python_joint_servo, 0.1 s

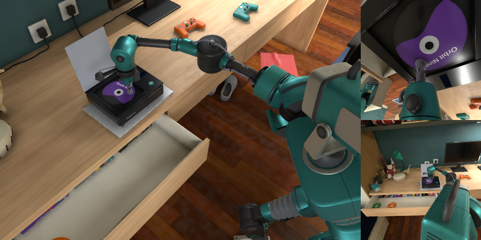R joints 122 49 -100 35 -82 86 -44, 564 -440 224, 1 0 -100, 50 -86 0, 40. Torso joints 349. Camera 438 323 1026, -5 -61 -79, -100 6 2
arm.servo_j([2.129, 0.862, -1.745, 0.619, -1.431, 1.497, -0.775])
arm.gripper.move(0.040)
torso.move(0.349)

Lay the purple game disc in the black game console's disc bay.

arm.servo_j([2.192, 0.909, -1.742, 0.726, -1.457, 1.522, -0.671])
